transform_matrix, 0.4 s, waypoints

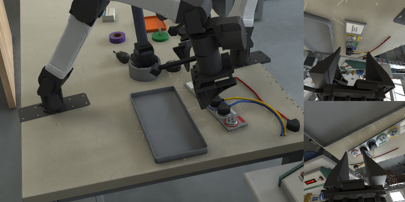R 312 41 86, 2 27 -96, -94 34 8, 42. L 146 116 83, 53 6 -85, -3 100 5, 75. Camera 1151 -387 747, -77 27 -58, 36 93 -4
right matrix: -0.344 -0.939 0.017 0.312 -0.904 0.336 0.265 0.041 -0.255 0.076 -0.964 0.086; gripper: 0.042
left matrix: -0.850 -0.032 0.526 0.146 -0.001 0.998 0.059 0.116 -0.527 0.050 -0.849 0.083; gripper: 0.075

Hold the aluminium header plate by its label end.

right matrix: -0.165 -0.986 0.002 0.298 -0.940 0.158 0.303 0.094 -0.299 0.048 -0.953 0.082; gripper: 0.040
left matrix: -0.849 -0.034 0.528 0.145 -0.004 0.998 0.058 0.115 -0.529 0.047 -0.847 0.083
